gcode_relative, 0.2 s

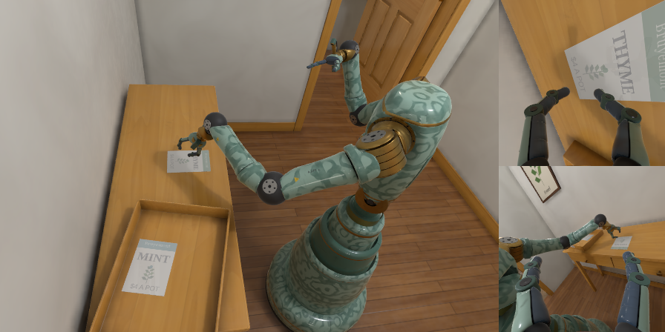R 344 -106 286, 11 99 -7, 92 -13 -36, 83, tips 0 -50 96, 0 49 97. L 557 305 59, 52 20 -83, -78 -30 -55, 25, tips 0 18 96, 0 -18 97. Camera 34 823 779, 33 -61 -72, -80 -58 12

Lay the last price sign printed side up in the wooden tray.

T2 G91 G1 X6.1 Y-9.9 Z-9.9 A0.1 B0.8 C-2.8 S25.4
